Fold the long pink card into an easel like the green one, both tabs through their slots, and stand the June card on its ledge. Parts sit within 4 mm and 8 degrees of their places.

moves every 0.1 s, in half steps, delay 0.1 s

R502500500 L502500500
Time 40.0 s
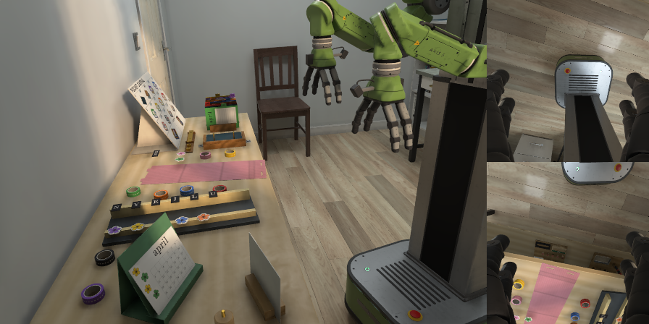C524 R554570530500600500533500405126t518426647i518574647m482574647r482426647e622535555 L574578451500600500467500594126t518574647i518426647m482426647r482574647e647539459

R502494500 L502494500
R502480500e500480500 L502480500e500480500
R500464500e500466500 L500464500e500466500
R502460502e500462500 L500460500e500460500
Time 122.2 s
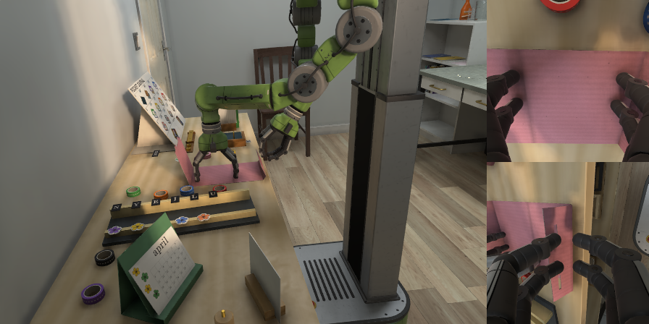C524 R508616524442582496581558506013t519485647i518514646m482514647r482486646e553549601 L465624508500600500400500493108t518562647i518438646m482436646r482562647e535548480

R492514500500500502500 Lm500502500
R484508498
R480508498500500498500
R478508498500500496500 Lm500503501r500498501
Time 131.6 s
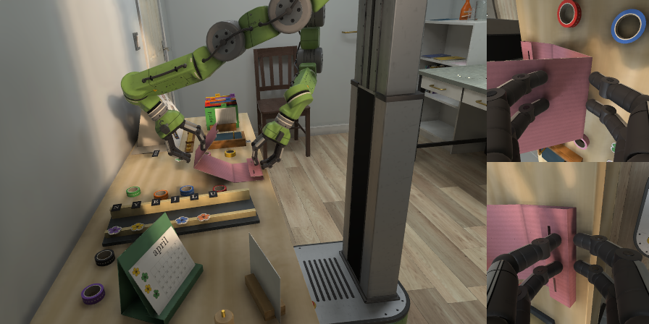C524 R502622524447585496584553506012t519486646i518514646m482515647r482486646e558551598 L450601504556583504417556494045t518531646i518470646m482470646r482531646e485519487

Rr500501500
hold
L498498498500500502500
L492500496500500508500
L486502496498500512500
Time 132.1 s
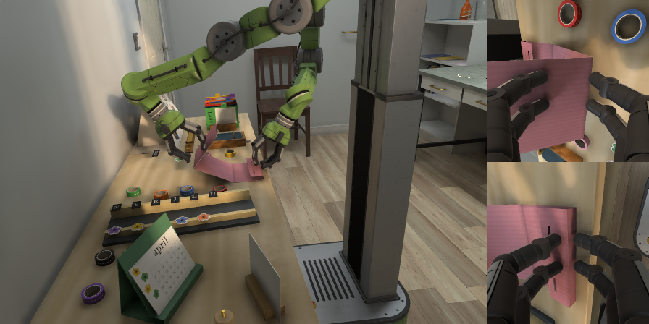C524 R502622524447585496584553506012t519486646i518514646m482515647r482486646e558551598 L450601504555583504417555494045t518531646i518470646m482470646r482531646e486520486

L486506496498500514500
L484510498500500512500
Rr500501500 L486516498500500510500
L494514498
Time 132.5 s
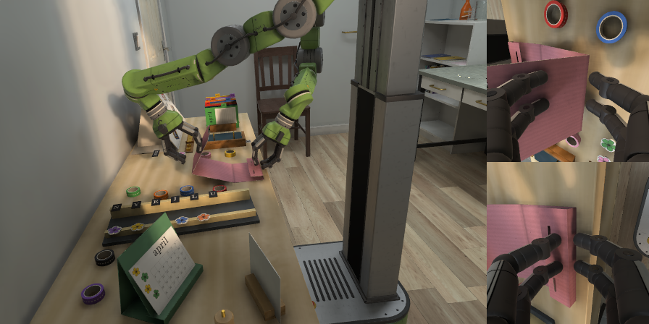C524 R502622524447585496584553506012t519486646i518514646m482515647r482486646e558551598 L447602504548587504413548494045t518531646i518470646m482470646r482531646e488522486

L508502500500500498500
Rr500501501 L522492502500500492500
L530486502502500488500
L536486502502500488500
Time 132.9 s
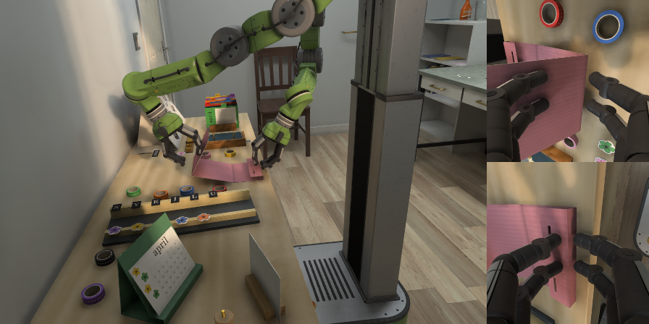C524 R502622524447585496584553506012t519486646i518514646m482515647r482486647e558551598 L447603504549587504413549493045t518531646i518470646m482470646r482531646e488522486

Rr500501500 L536486500502500488500e512506498
L536490502500500490500e514512500
Rr500501499 L532492502500500492500
L528494502
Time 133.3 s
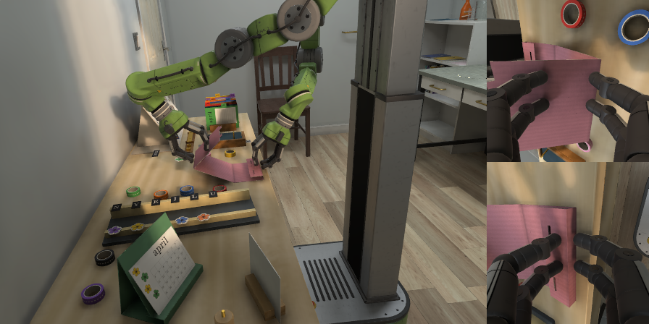C524 R502622524447585496584553506012t519486646i518514646m482515647r482486647e558550598 L455601505556583504417556494045t518531646i518470646m482470646r482531646e492524486

L526496500
L522498500
L514498500
L508498500
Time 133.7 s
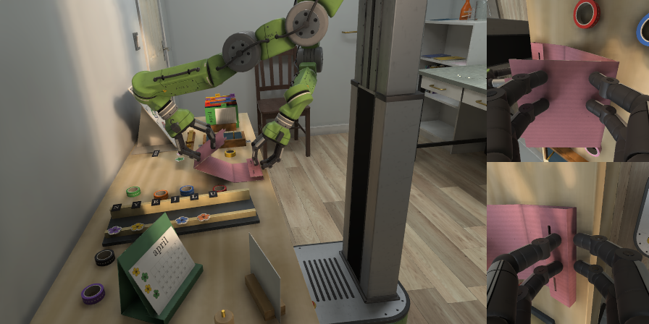C524 R502622524447585496584553506012t519486646i518514646m482515647r482486647e558551598 L459600505557582504418557494045t518531646i518470646m482470646r482531646e496527485

Rr500500499
hold
hold
hold
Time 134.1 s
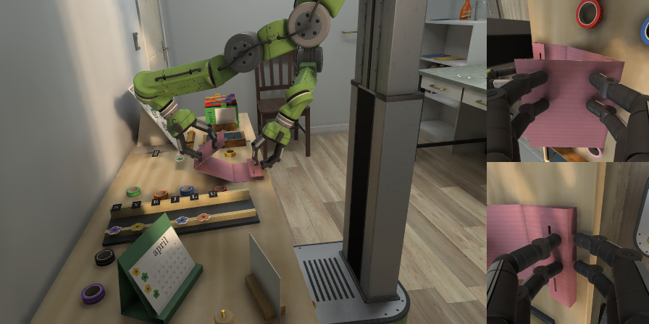C524 R502622524447585496584553506012t519486646i518514646m482515647r482486646e558551598 L459600505557582504418557494045t518531646i518470646m482470646r482531646e496527485

hold
Rr500500501
Lt500501500i500498500m500498500r500501500
L500498498500500502500t500503500i500496500m500496500r500503500
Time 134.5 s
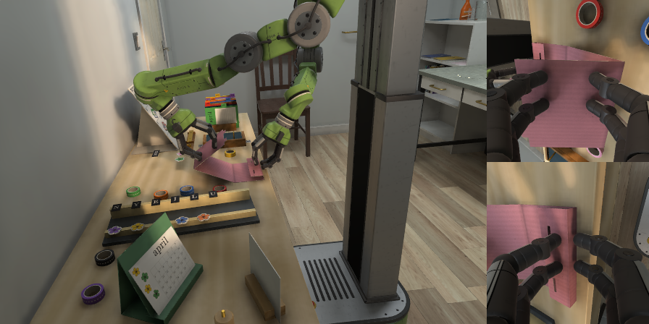C524 R502622524447585496584553506012t519486646i518514646m482515647r482485646e558551598 L459600505557582504418557494045t518531646i518470646m482470646r482531646e496526485

L498498498500500506500t500502500i500498500m500498500r500502500
L496498498500500510500t500505500i500495500m500495500r500505500
L496498498498500510500t500502500i500499500m500499500r500502500
L496500498498500510500t500507500i500493500m500493500r500506500
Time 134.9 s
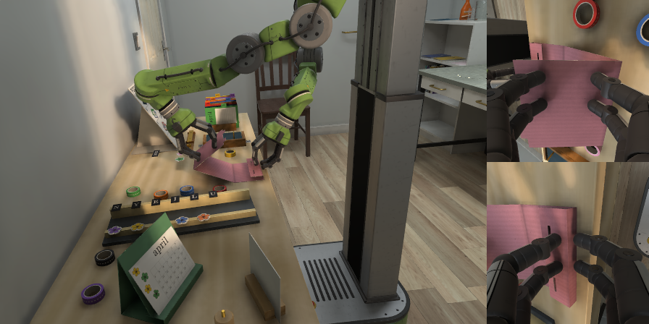C524 R502622524447585496584553506012t519486646i518514646m482515647r482486647e558551598 L458600505553585504416553494053t518534646i518466646m482466646r482534646e498528485

L496500500500500510500t500501500i500498500m500498500r500501500
L496500500t500506500i500493500m500493500r500506500
L496502498t500501500i500499500m500498500r500502500
L494502498t500507500i500493500m500493500r500507500
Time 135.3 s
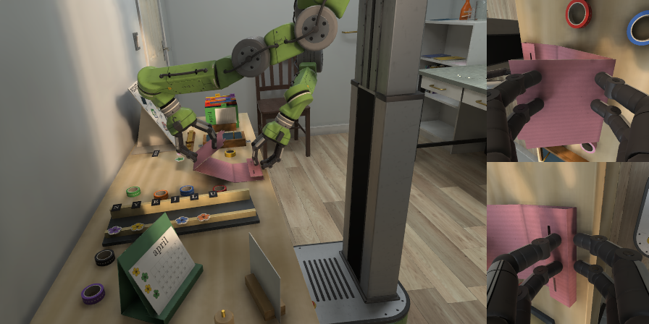C524 R502622524447585496584553506012t519486646i518514646m482515647r482485647e558551598 L457600505549587504413549494062t518539646i518461646m482461646r482538646e500530485

L494502500t500501500i500499500m500499500r500502500
L496502500t500506500i500494500m500494500r500506500
L496502498t500501500i500499500m500499500r500501500
L496502498t500506500i500493500m500493500r500507500
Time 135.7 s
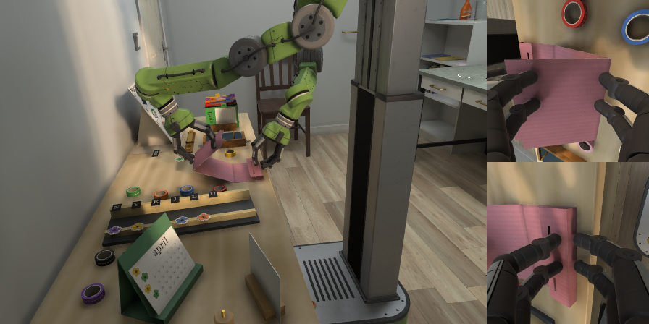C524 R502622524447585496584553506012t519486646i518514646m482515647r482485647e558551598 L456601505549587504413549494070t518543647i518457646m482457646r482543646e498529485

L496502498t500501500i500499500m500499500r500501500
L496502498t500506500i500494500m500494500r500506500
L496502498t500509500i500491500m500491500r500509500
L500506500500500498500
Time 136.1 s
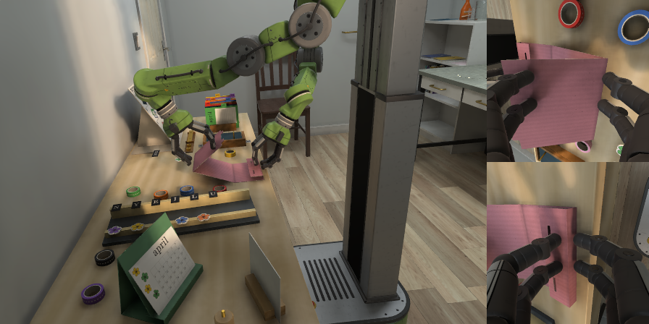C524 R502622524447585496584553506012t519486646i518514646m482515647r482485647e558551598 L454602504549587504413549494079t518548647i518453646m482453646r482547647e497529485

L506512500500500494500
Rr500501499 L512518500500500490500
L512518500500500490500
L514516500502500492500
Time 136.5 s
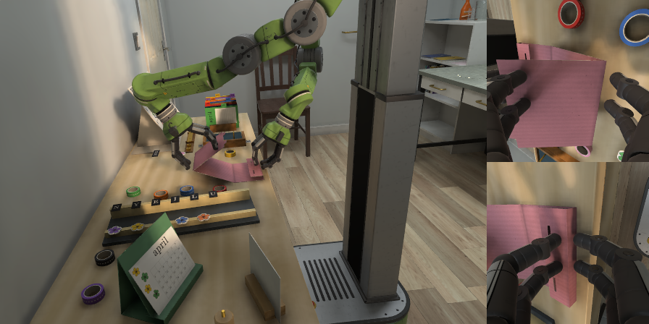C524 R502622524447585496584553506012t519486646i518514646m482515647r482485647e558551598 L455605504554584504416554494093t518555647i518446646m482446646r482554647e493527486

Rr500501500 L516514500502500492500
L518504500
L520490502500500500500
L526480502500500504500
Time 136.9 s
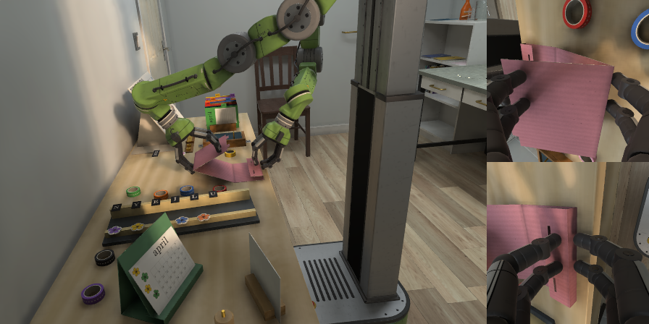C524 R502622524447585496584553506012t519486646i518514646m482515647r482486646e558551598 L458607505557582504418558494094t518555647i518446646m482445646r482555647e494528486

L528474502500500506500
L528472502498500510500
Re500502498 L528472502498500512500e552502493
L530474502498500514500
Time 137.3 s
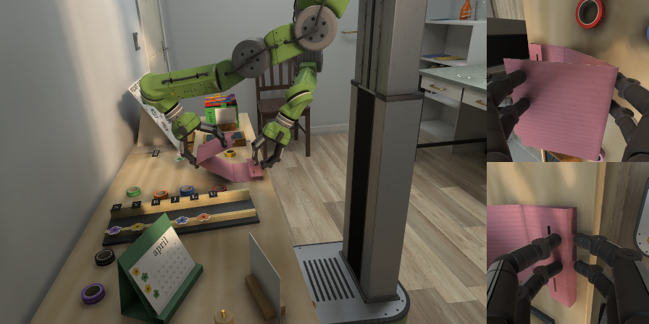C524 R502622524447585496584553506012t519486646i518514646m482515647r482485647e558551598 L463602505552585504415552493094t518555647i518445646m482445646r482555647e505531484

L530476502500500514500
L528482500498500514500
L522486500498500512500
L514492500500500508500
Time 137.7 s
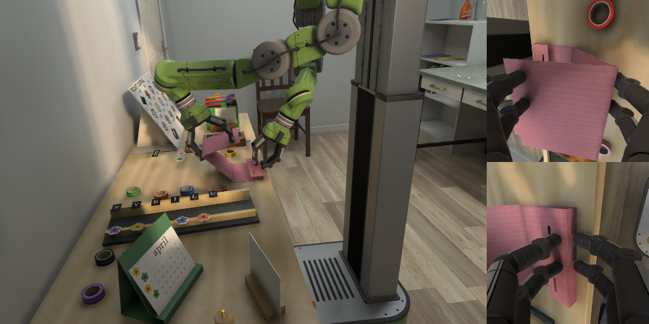C524 R502622524447585496584553506012t519486646i518514646m482515647r482486647e558551598 L468597505543590503410543493094t518555647i518445646m482445646r482555647e517533483

L508496500
hold
hold
hold
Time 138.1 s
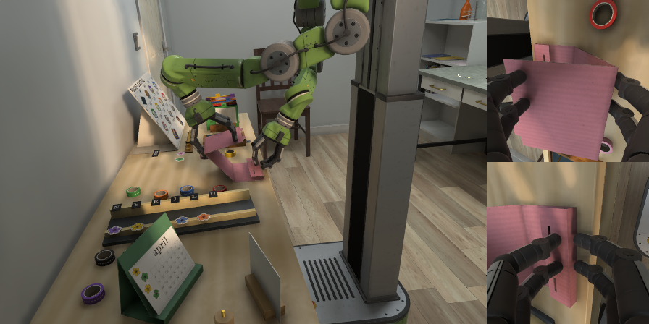C524 R502622524447585496584553506012t519486646i518514646m482515647r482486646e558551598 L470597505540591503409541493094t518555647i518445646m482445646r482555647e518533482

hold
Re500502500 L494504498500500496500e482480504
L486510498500500490500
L476508498502498484500
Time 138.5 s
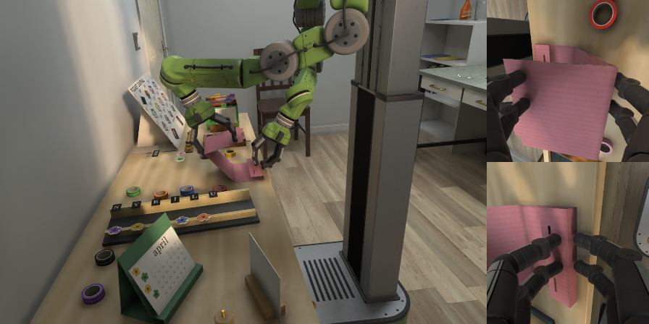C524 R502622524447585496584553506012t519486646i518514646m482515647r482486646e558551598 L469597505542591503409542493094t518555647i518445646m482445646r482555647e517532482

L470502496502498482500
L466490494502500480500
L470480496502500480500
L478474498502500488500
